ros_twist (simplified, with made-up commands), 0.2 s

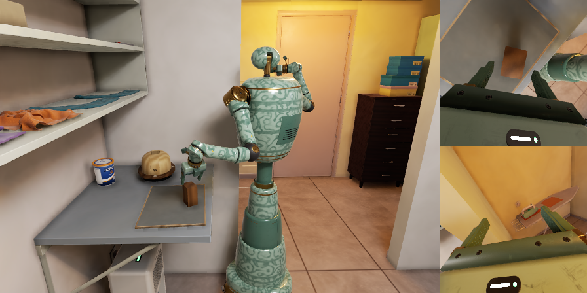R 322 -360 644, 86 50 -7, 48 -86 -18, 110. L -3 563 151, 44 -9 -90, -19 -98 0, 80. Base. Camera -1029 1234 718, 73 -61 -31, -65 -76 -1

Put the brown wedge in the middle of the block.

right_twist: {linear: {x: 0.000, y: 0.000, z: 0.000}, angular: {x: 0.00, y: 0.00, z: 0.00}}
right_gripper: {position: 0.110}
left_twist: {linear: {x: 0.053, y: -0.009, z: -0.103}, angular: {x: 0.00, y: 0.00, z: 0.00}}
left_gripper: {position: 0.080}
cmd_vel: {linear: {x: 0.000, y: 0.000}, angular: {z: 0.00}}
